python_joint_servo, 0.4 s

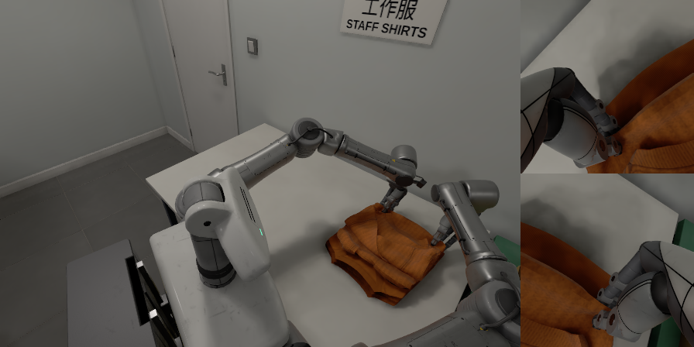R joints 83 33 -68 66 79 -87 48, 762 -121 69, -47 -1 -88, 88 1 -47, 3, tips 16 36 135, 25 54 136, 10 55 136, -11 54 133. L joints 101 29 -102 65 107 -68 57, 752 63 62, -47 -4 -88, -88 -8 48, 2, tips 16 -36 135, 26 -53 135, 9 -55 136, -12 -52 132. Torso joints 587. Base. Camera -3 -257 792, 40 67 -63, 85 -53 -2
right.servo_j([1.444, 0.580, -1.178, 1.154, 1.387, -1.512, 0.832])
right.gripper.move(0.003)
right.move_thumb(0.016, 0.036, 0.135)
right.move_index(0.025, 0.054, 0.136)
right.move_middle(0.010, 0.055, 0.136)
right.move_ring(-0.011, 0.054, 0.133)
left.servo_j([1.758, 0.514, -1.781, 1.142, 1.864, -1.179, 0.995])
left.gripper.move(0.002)
left.move_thumb(0.016, -0.036, 0.135)
left.move_index(0.026, -0.053, 0.135)
left.move_middle(0.009, -0.055, 0.136)
left.move_ring(-0.012, -0.052, 0.132)
torso.move(0.587)
base.move(0.000, 0.000, 0.000)

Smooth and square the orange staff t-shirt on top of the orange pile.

right.servo_j([1.464, 0.551, -1.177, 1.075, 1.391, -1.512, 0.787])
right.gripper.move(0.000)
right.move_thumb(0.022, 0.081, 0.113)
right.move_index(0.018, 0.030, 0.123)
right.move_middle(0.005, 0.041, 0.129)
right.move_ring(-0.011, 0.052, 0.132)
left.servo_j([1.751, 0.489, -1.762, 1.068, 1.870, -1.204, 0.946])
left.gripper.move(0.000)
left.move_thumb(0.022, -0.082, 0.112)
left.move_index(0.019, -0.030, 0.124)
left.move_middle(0.005, -0.041, 0.128)
left.move_ring(-0.012, -0.051, 0.131)
